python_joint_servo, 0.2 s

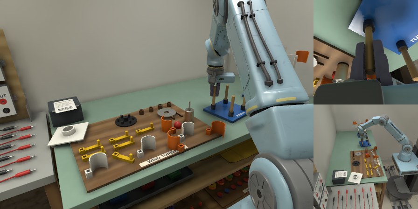R joints 24 43 -13 83 -7 65 -21, 563 -307 88, 0 0 -100, -59 -80 0, 10. Torso joints 503. Base. Camera -38 291 417, 80 -43 -42, -48 -87 -3
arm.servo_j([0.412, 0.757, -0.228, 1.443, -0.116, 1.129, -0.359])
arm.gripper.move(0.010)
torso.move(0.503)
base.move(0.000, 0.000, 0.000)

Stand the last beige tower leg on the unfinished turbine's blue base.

arm.servo_j([0.413, 0.767, -0.226, 1.447, -0.109, 1.115, -0.356])
arm.gripper.move(0.006)
